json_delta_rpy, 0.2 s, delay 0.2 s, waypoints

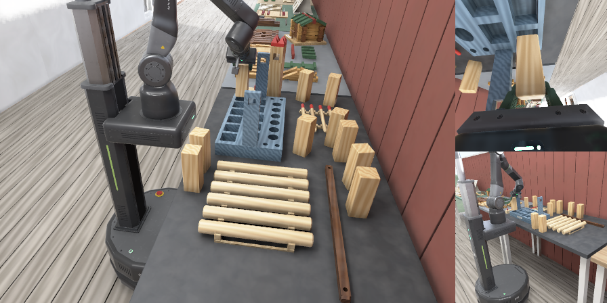R 357 197 1009, 2 71 -70, -100 3 0, 50. Base. Camera 487 -1086 1454, -12 82 -56, 99 15 1

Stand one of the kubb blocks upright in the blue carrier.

{"arm": {"position": {"x": 0.8, "y": 1.9, "z": -12.1}, "rotation": {"roll": -0.2, "pitch": 0.1, "yaw": -0.4}, "grip": 0.36}, "base": {"forward": 0.2, "left": 0.1, "turn_left": 0.0}}
